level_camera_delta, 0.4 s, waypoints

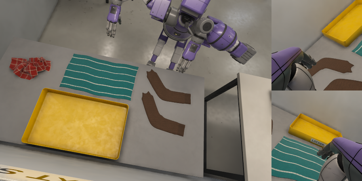R -26 807 722, 9 99 -8, -36 -5 -93, 96, tips 15 -12 123, 21 106 124, 4 106 125, -13 107 122. L 359 773 494, 0 100 0, 38 0 93, 96, tips 15 12 123, 21 -106 124, 4 -106 125, -13 -107 122. Base. Camera 1882, 11 93 36, 99 -12 0

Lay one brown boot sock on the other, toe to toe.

R483551412489487482500 L500500500 B500500500
